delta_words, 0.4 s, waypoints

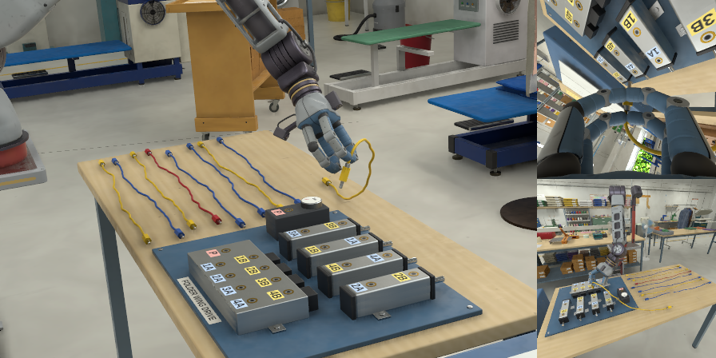R 99 475 1478, 34 71 -61, 43 47 78, 0, tips 18 -4 131, 18 4 131, -18 7 132, -18 -7 132. Base. Camera 661, -2 31 95, 100 7 0

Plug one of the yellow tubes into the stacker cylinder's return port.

R left 8 down 34 near 75 tipaway 12 cw 21 tipright 19t500524477i500465463m500464463r500536463 B500500500
